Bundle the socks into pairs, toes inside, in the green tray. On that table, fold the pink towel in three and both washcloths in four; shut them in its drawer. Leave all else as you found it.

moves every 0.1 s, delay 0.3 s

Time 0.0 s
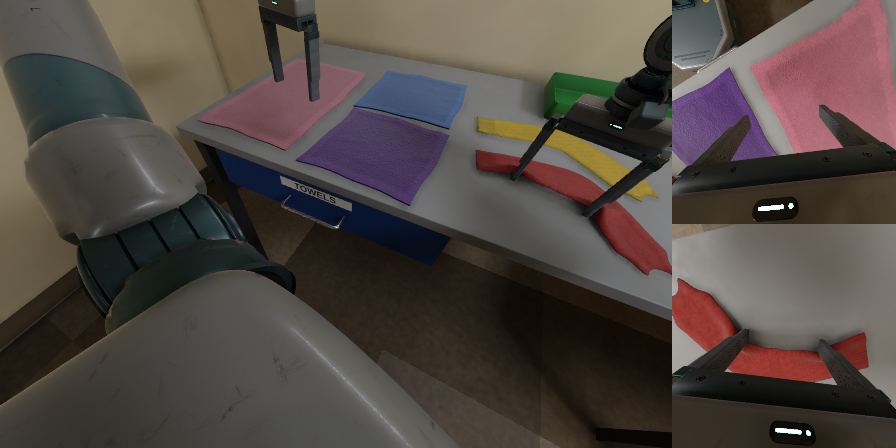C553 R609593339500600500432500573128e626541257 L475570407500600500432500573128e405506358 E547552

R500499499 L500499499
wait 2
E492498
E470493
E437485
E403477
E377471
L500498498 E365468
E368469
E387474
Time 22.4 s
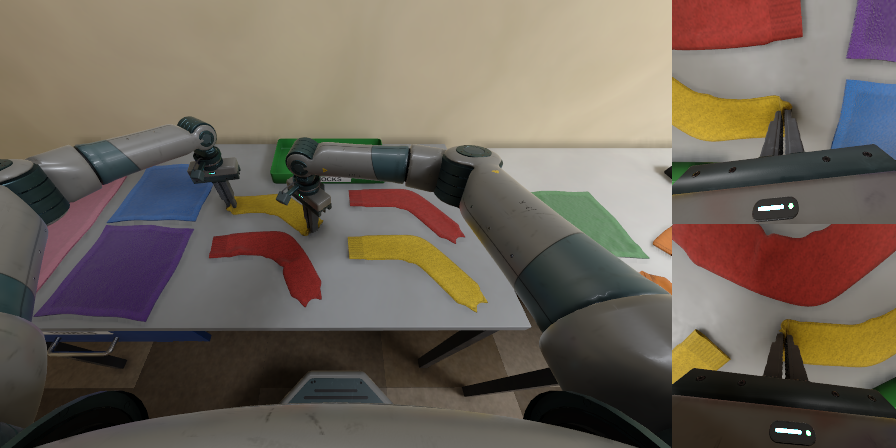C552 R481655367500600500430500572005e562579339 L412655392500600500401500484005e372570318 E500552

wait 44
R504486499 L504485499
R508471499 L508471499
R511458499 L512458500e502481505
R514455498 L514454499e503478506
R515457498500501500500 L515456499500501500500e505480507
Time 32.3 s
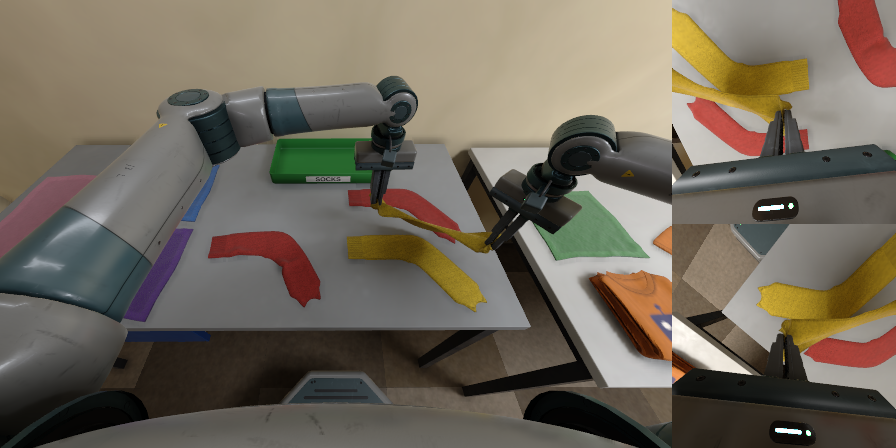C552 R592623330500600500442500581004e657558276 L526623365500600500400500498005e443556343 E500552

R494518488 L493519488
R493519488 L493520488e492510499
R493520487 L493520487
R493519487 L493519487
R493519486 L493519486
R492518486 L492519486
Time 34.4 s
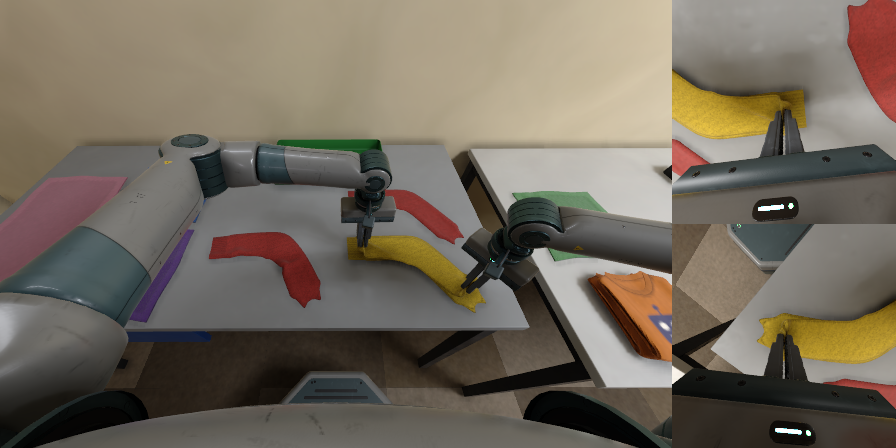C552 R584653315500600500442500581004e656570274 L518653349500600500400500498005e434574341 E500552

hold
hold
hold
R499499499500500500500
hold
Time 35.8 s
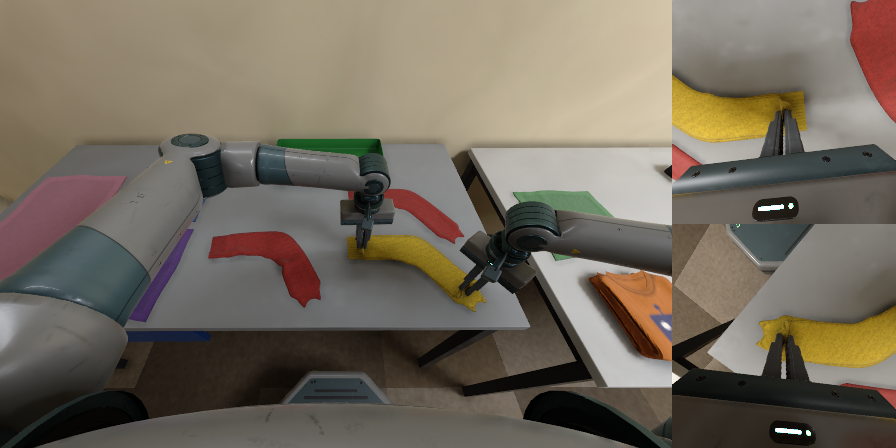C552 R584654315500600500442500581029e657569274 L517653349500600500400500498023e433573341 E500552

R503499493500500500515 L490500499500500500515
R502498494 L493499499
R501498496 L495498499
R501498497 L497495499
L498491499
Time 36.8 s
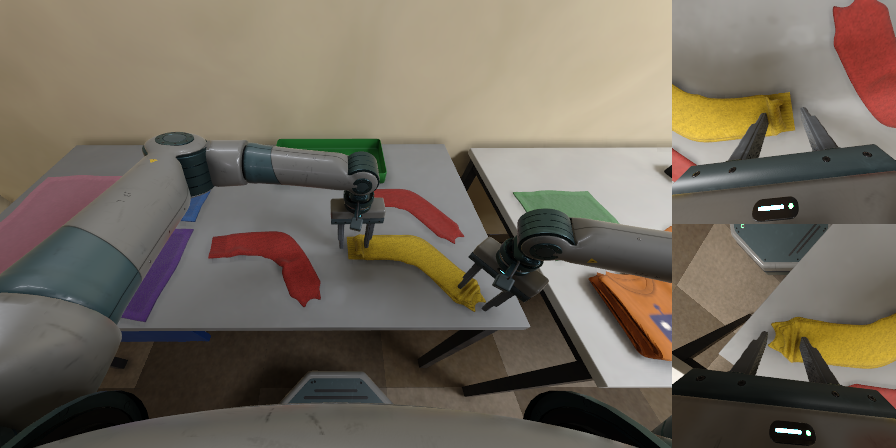C552 R587653311500600500442500581060e659567269 L512650349500600500400500498061e428571342 E500552

hold
hold
hold
hold
hold
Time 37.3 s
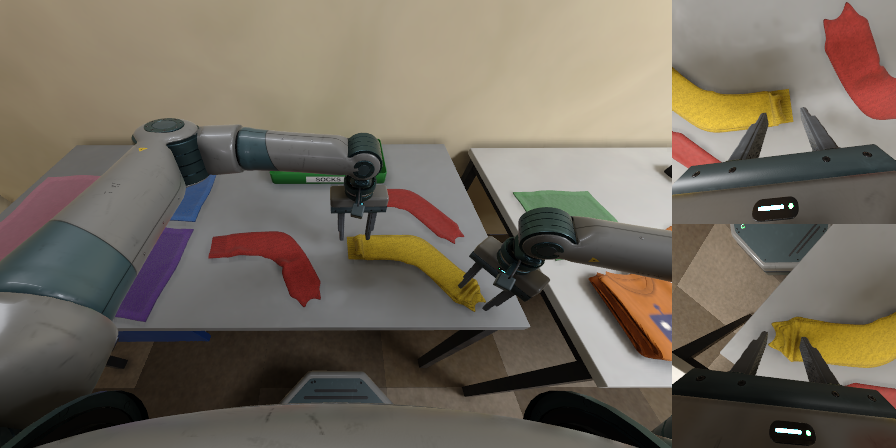C552 R587652311500600500442500581060e659567269 L512641349500600500400500498061e427566342 E500552

hold
R497499499
hold
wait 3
R498499501501500500506
R497499503502500501513
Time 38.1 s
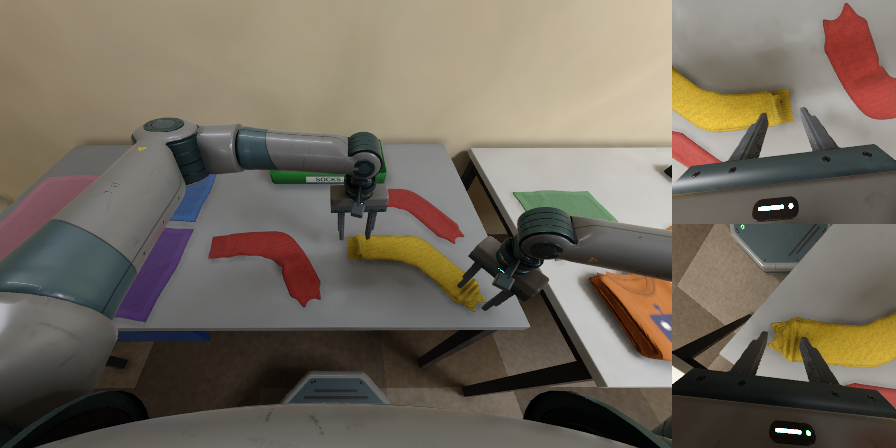C552 R586652311500600500442500581060e658567269 L512641349500600500400500498061e427566342 E500552

R496499504
R496499504502501501506
R496499503
R497499502502501501500
R498500501
R499501500
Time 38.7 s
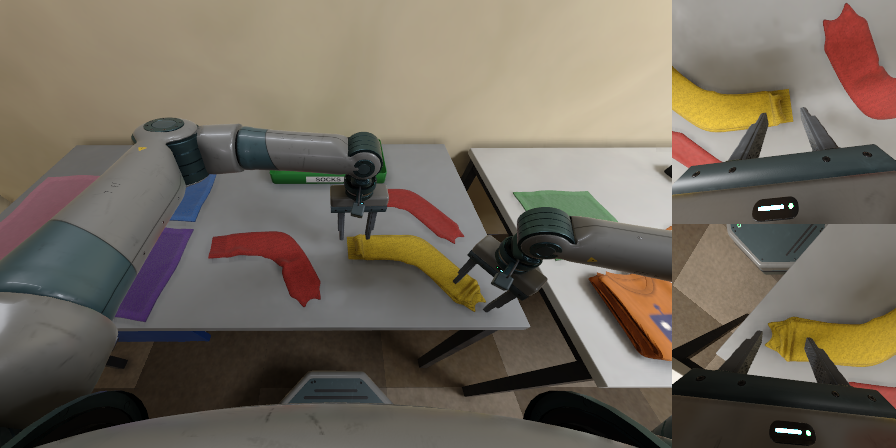C552 R585652312498600502442498582079e658567270 L512641349500600500400500498061e427566342 E500552

R499502499
R499504499
R499506499
R499507499
hold
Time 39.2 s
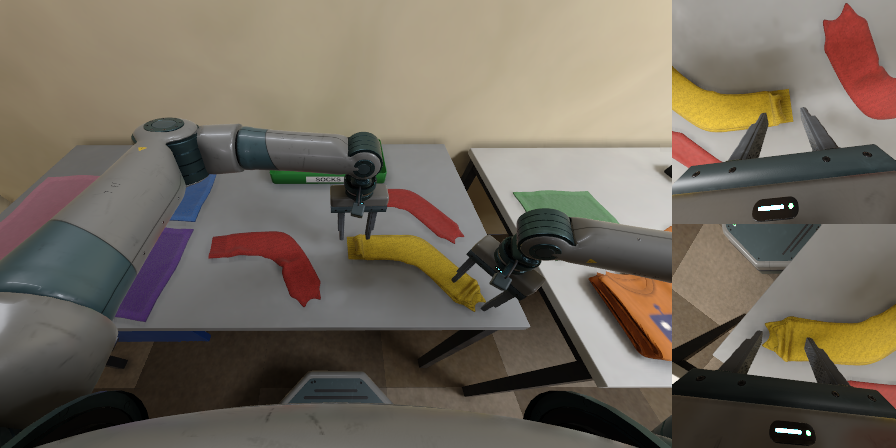C552 R585653313498600503443496582079e658568269 L512641349500600500400500498061e427566342 E500552

hold
hold
hold
R498500502500500500493
R496500504500500500485
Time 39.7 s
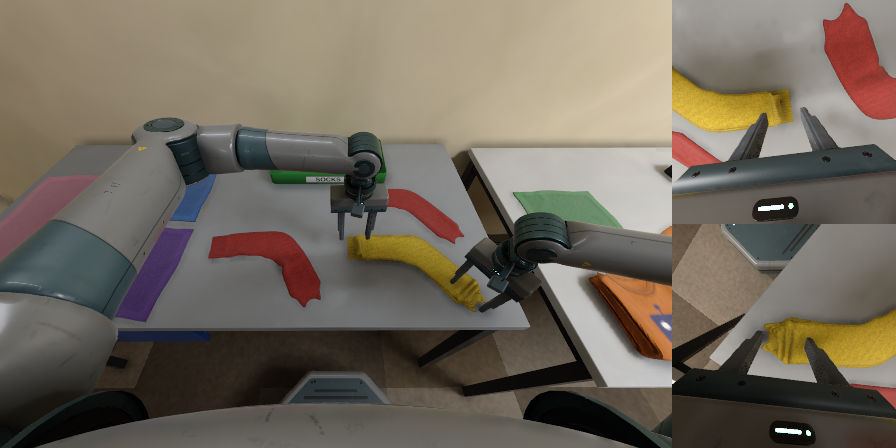C552 R585655313498600503443496582079e658569270 L512641349500600500400500498061e427566342 E500552

R494499506501500501500
R494499506501500501493
R494499506
R495500506501500500490
R495499505502500500490
R495500505502500501494
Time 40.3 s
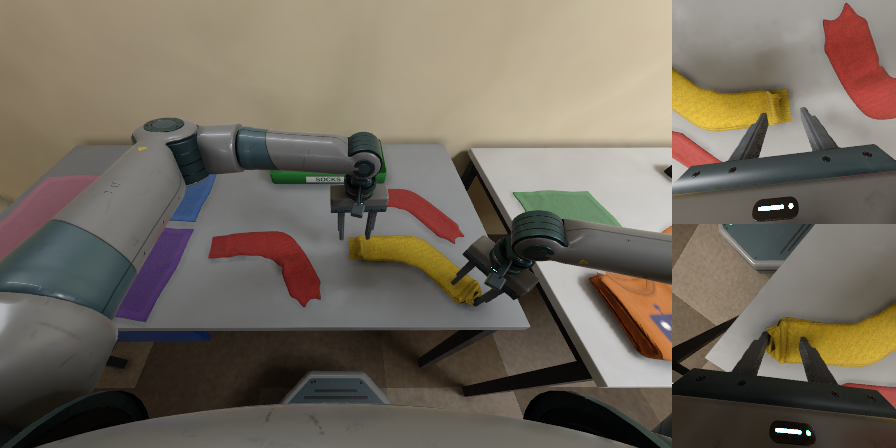C552 R584655315496600504443495582057e657569271 L512641349500600500400500498061e428566342 E500552

R496499504
R496500503501500501492
R496499503
R497500502501500501493
R497499502501500501494
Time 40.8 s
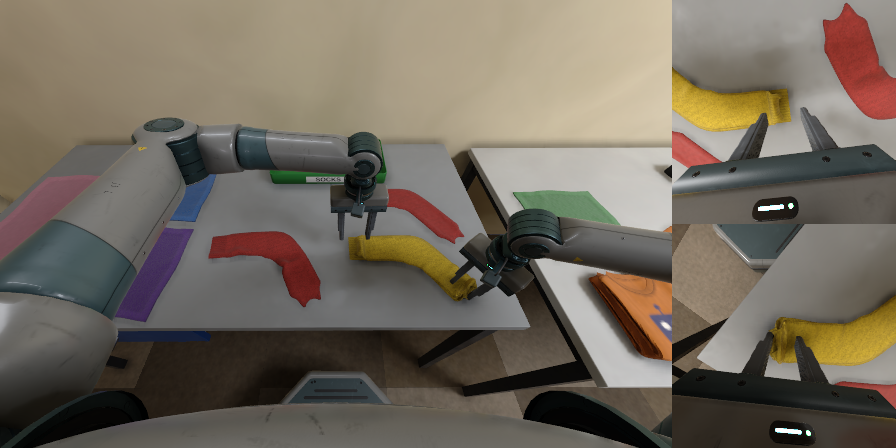C552 R582655317495600506443492582033e657570273 L512641349500600500400500498061e428566342 E500552

R498500501502500501492
hold
R499500500
hold
hold
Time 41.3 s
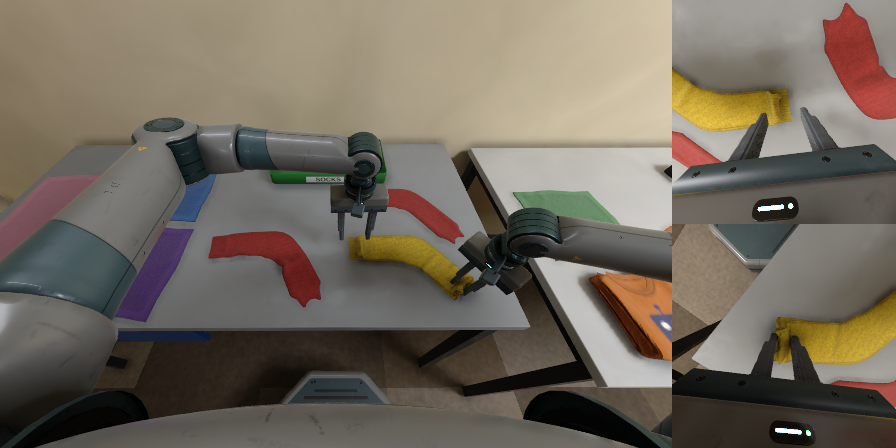C552 R581655318494600508443490582018e657570272 L512641349500600500400500498061e428566342 E500552

R499500500501500500491
R499500500501500500491
R499500499500500500495
R499500499500500500495
hold
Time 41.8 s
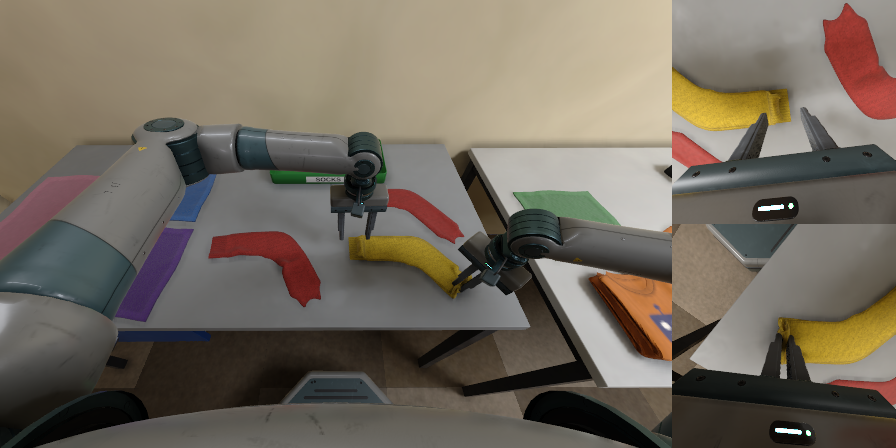C552 R581655319494599509443489581009e657570272 L512641349500600500400500498061e428566342 E500552

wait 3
R499494500496500497500 L491498499
R499488500493500495500 L483497499500501500500
R497483503491500493500 L476496500
R496482504490499492500 L474495500
R494483505490499492500e482497538 L473495499e477493497
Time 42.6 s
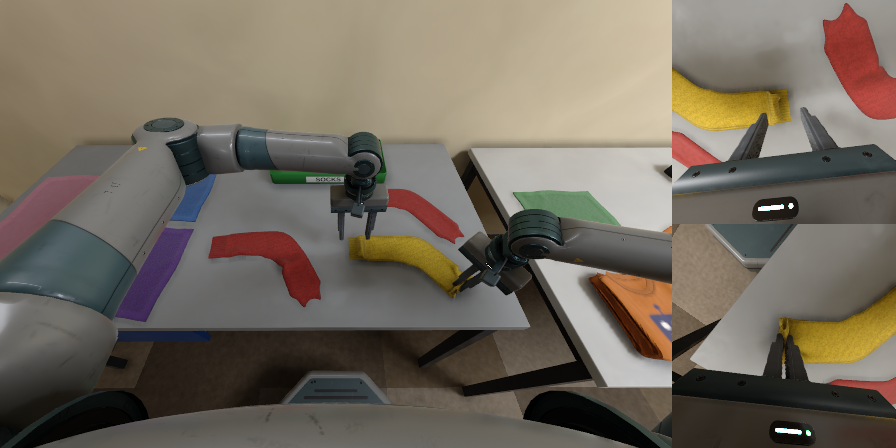C552 R581654319495600507443491582006e656570275 L511641349500600500400500498061e425566342 E500552

R494484507489500492500 L474495498e475494496
R493485508489500492500 L474496498500501500500
R491486510489500492500 L474496499
R490488511490500492500 L474495499
R490489512490500492500 L474495499
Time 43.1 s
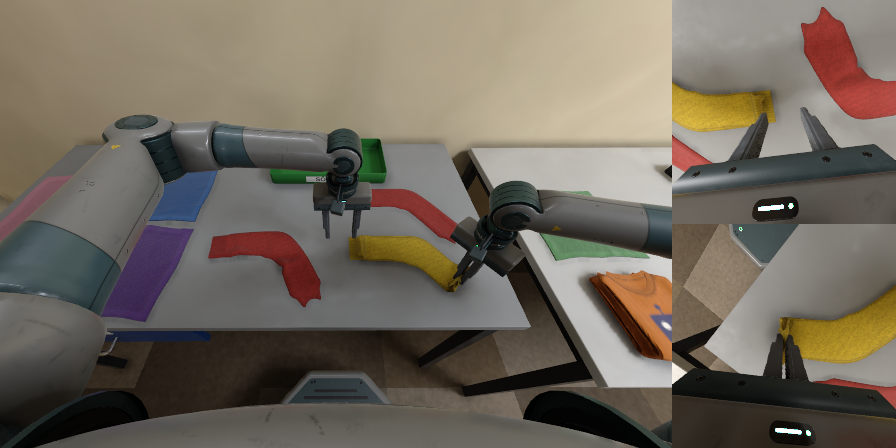C552 R579648321505600492443509582006e649569289 L500639349500600500400500499061e415564341 E500552

R490491513490500493500 L474495499
R489493513490500493500 L475496499
R489496513490500492500 L475496499500501500500
R489498513490500492500e468498534 L475496499
R489499513490500492500e467491534 L474495499
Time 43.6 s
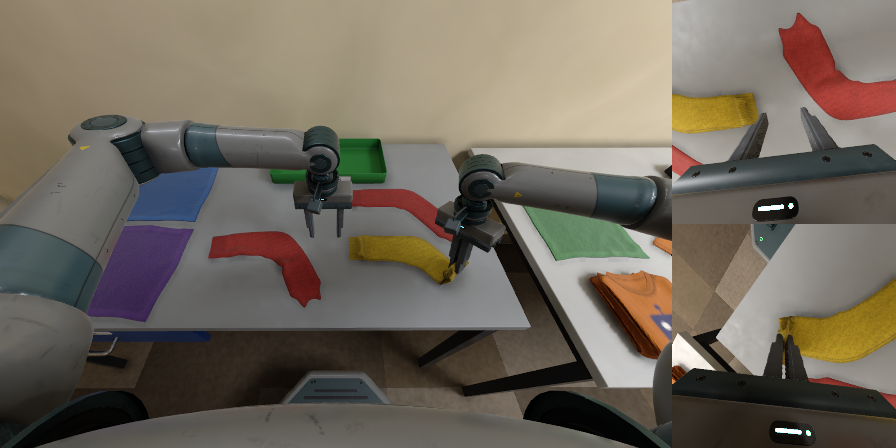C552 R576643326516596477445528579005e639569304 L490638349500600500400500500061e405563338 E500552

R489501513491500492500e466487533 L475495499
R490503513491499492500e466486531 L482496499
R490505512490499493500e464486530
R492507510490500493500e463489528
R493508509490500493500e461490527
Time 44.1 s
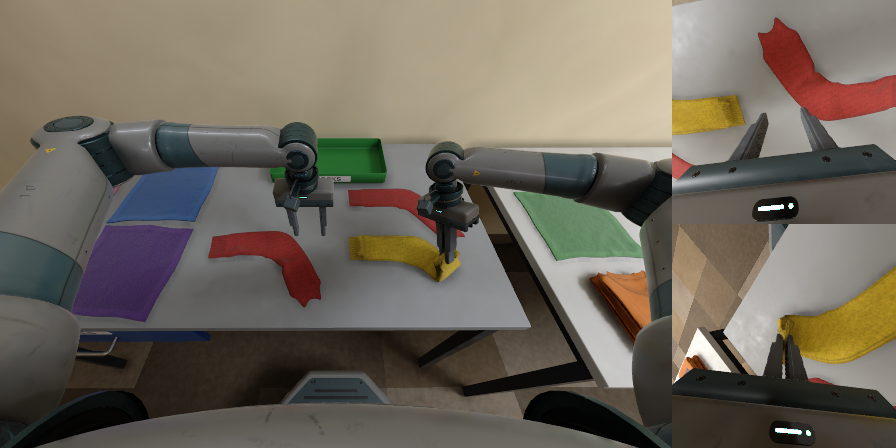C552 R571643332526589463449545573005e625566318 L480636349500600501400500501061e396562334 E500552

R494509507490500493500e462494524
R495509506490500493500e461493523
R496510504490500493500e461498521
R498510503491500493500e465503517
R499508501494500495500
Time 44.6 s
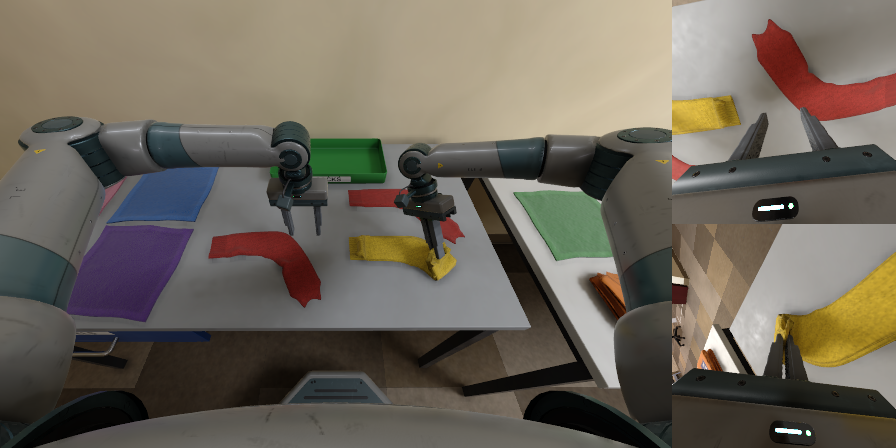C552 R568647336535579450454561565005e610562329 L478636349500600500400500501061e395562334 E500552

hold
hold
R500499498
hold
hold
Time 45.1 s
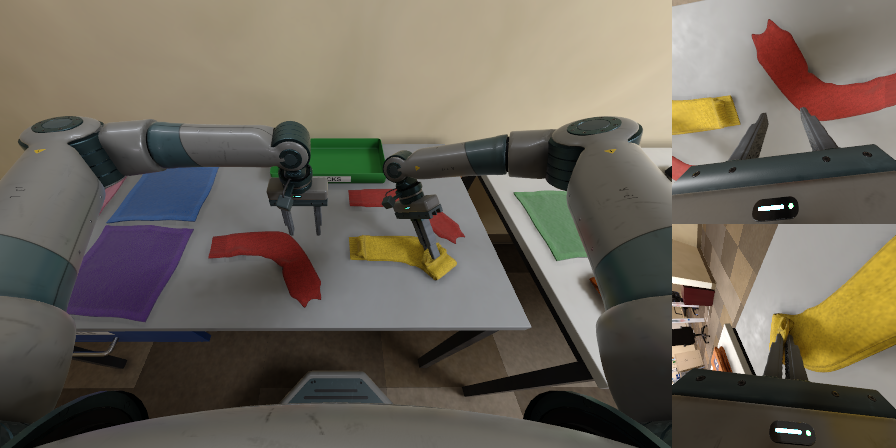C552 R568650338540571442459570558005e602562333 L479636349500600500400500501061e395561334 E500552

hold
R500498499500500500510
R500497499500500499517
R500496499
R499494500
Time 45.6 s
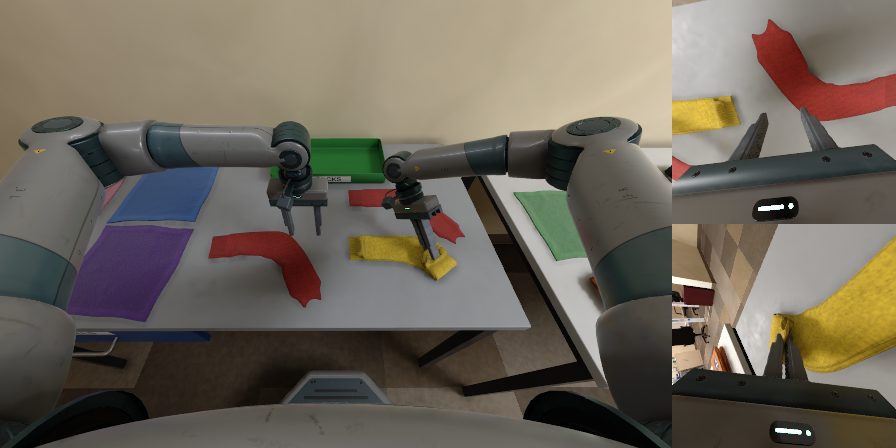C552 R568650337540571442459570558015e602562333 L479636349500600500400500501061e395562334 E500552

R498490502
R495486506e492490504
R492482510e486487507
R489479514500500500504e483486508
R489480514e482484508
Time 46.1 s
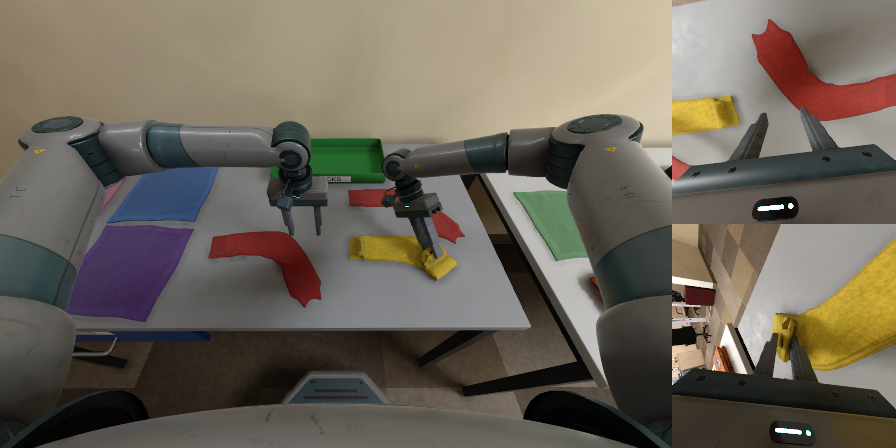C552 R567647338540571442460571558022e601560333 L478636349500600500400500501061e395562334 E500552

R491482511501500501508e485480507
R495487507504500503500e497478501
R498491502509500506504
R500495498512500509500
R501495497514500510504
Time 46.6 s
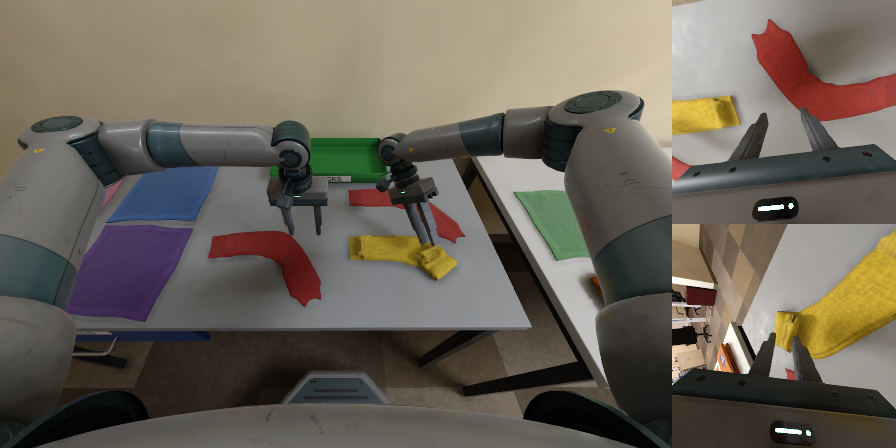C552 R563640344540572443459569559030e596552335 L479635349500600500400500501061e395561334 E500552

R502496496514500510500
R503496495513500510505
R504497494513500510500
R505497492513500510504
R506497491514500510500
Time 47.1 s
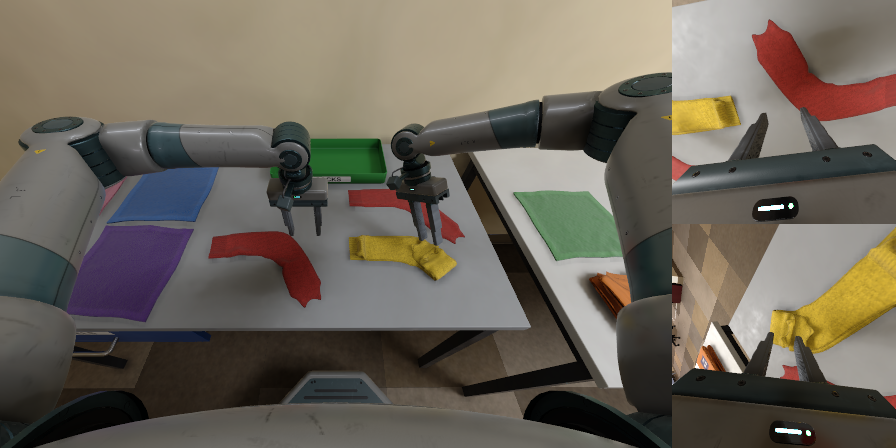C552 R564638343530586458451551570043e609545329 L478636349500600500400500501061e395562334 E500552

R507497489513500510504
R509497487513500510500
R510497485513500510504
R511498482513500509500
R513498480513501509505
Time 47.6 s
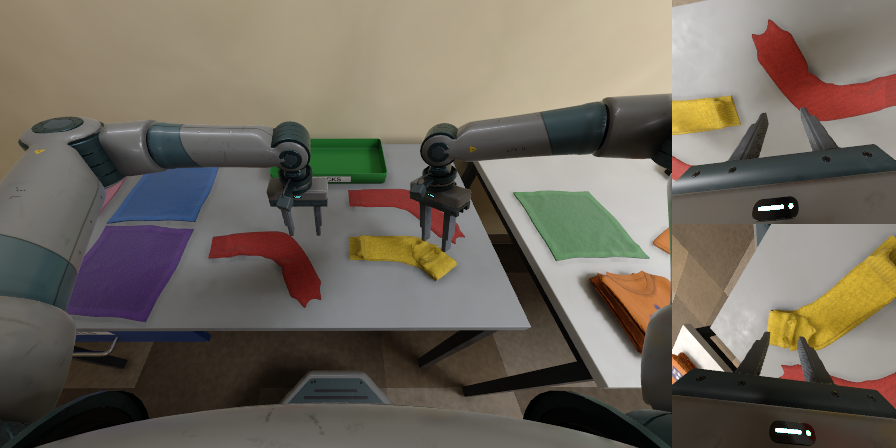C552 R566638340516596476445529578051e626543318 L478636349500600500400500501061e395562334 E500552

R514498477513501510500
R515498477513500509500
R511499482509500507500
R505499490
hold
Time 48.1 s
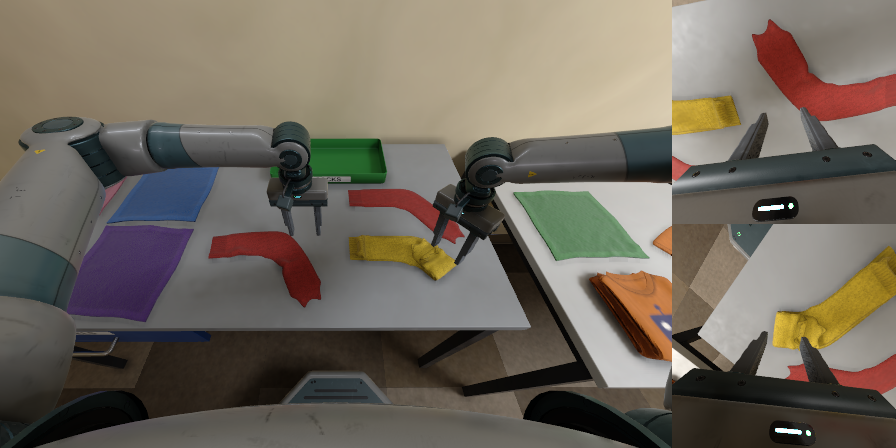C552 R572637332503600496443505582060e644544300 L478636349500600500400500501061e395562334 E500552

hold
hold
hold
R499508499502500501496e499503501
R498517501504500502493e500508500
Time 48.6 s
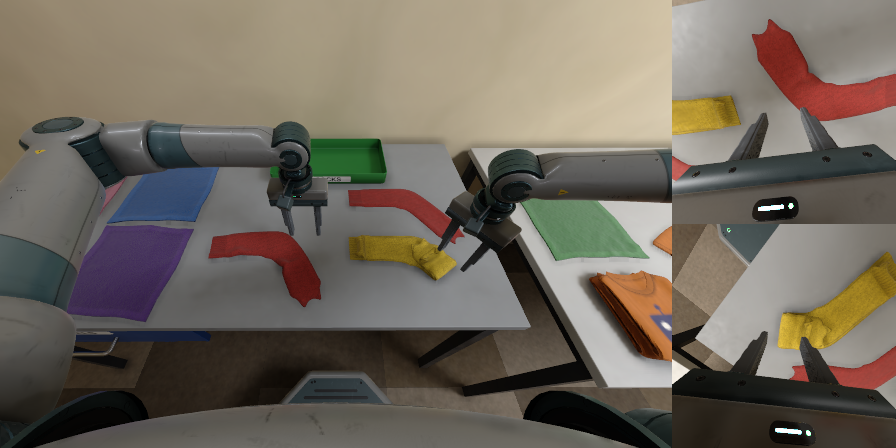C552 R573637329500600500443500582060e647545294 L478636349500600500400500501061e395562334 E500552

R498523501505500503500e501512498
R497523502505500503496
R498521501505500504500
R498519501505500504497
R498517500505500504500
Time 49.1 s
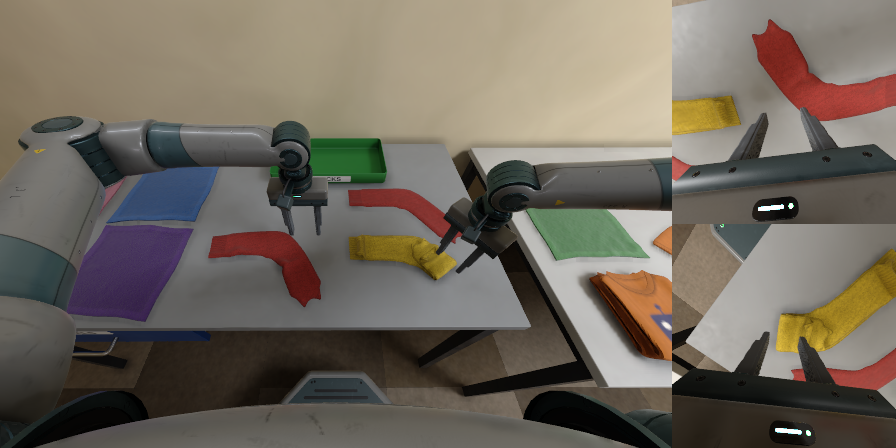C552 R573643330497600504443495582049e648548294 L478635349500600500400500501061e395561334 E500552

R498515500505500503500
R499512500
R499511499502500501500
R499508499
R499507499
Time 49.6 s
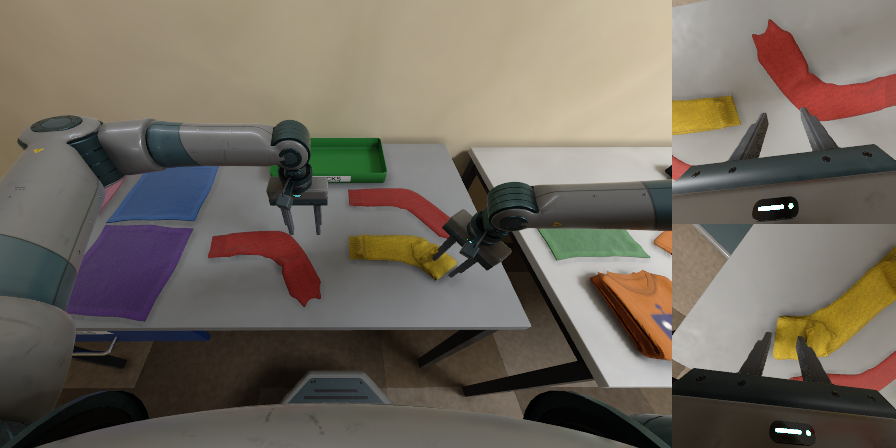C552 R572651331492599511443487581046e650553291 L478635349500600500400500501061e395561334 E500552

hold
hold
hold
R499499501501500500494
R498499502501500501488
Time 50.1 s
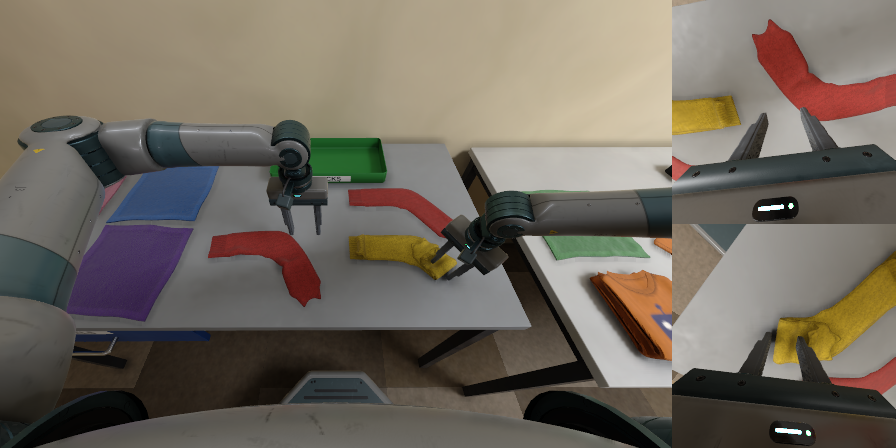C552 R572654331492599512443486581046e650555291 L478635349500600500400500501061e395561334 E500552

R497499502502500501500
R497500502503500502493
R497500502503500502500
R497499502503500502495
R496499503504500503500
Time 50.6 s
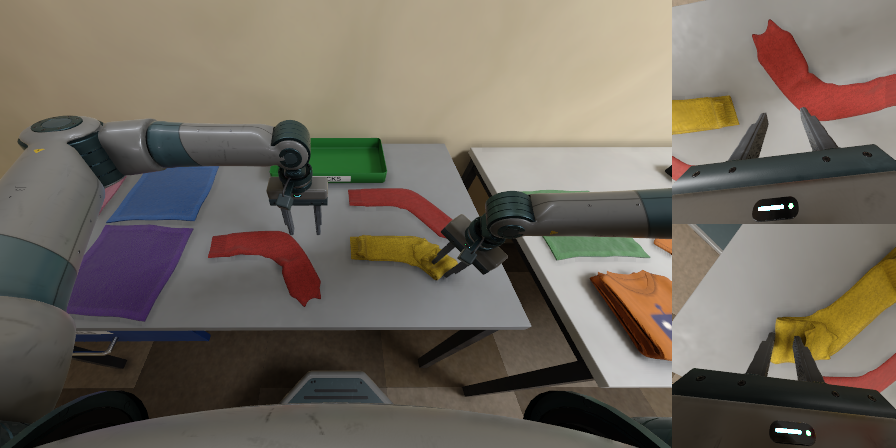C552 R572654332490599514443483581027e650555290 L478635349500600500400500501061e395561334 E500552

R497499503504500503494
R497500503505500503500
R497499502505500504500
R497499501504500503500
R498499500
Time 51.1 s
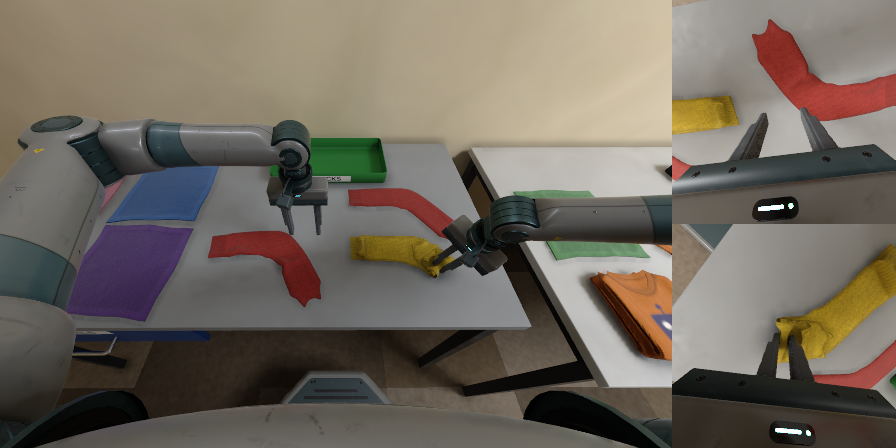C552 R571653333486597519444477580017e652556287 L478635349500600500400500501061e395561334 E500552

hold
R499500499501500500492
R499500499500500500492
hold
hold
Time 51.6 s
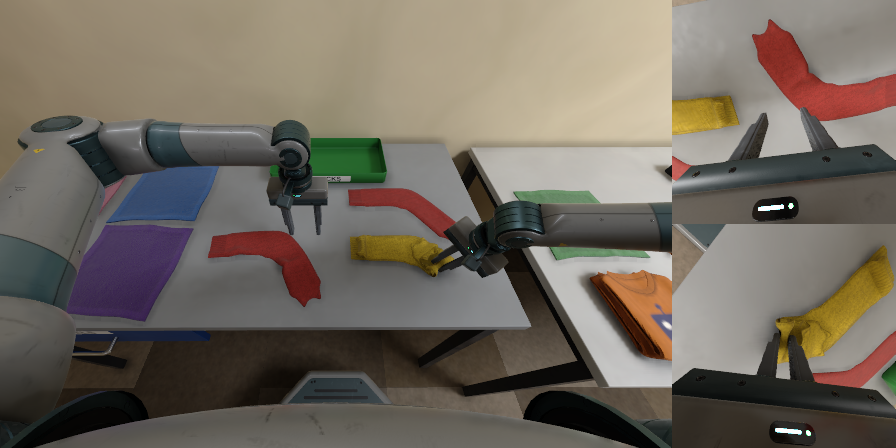C552 R570653334484596523445472579009e653557285 L478635350500600500400500501061e395561334 E500552

hold
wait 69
R499493500499497496500e493493512 L490499501
R498487500497493492500e489486521 L481498503
R496482501495490490500 L473498505
R494481502494489489500 L471498505
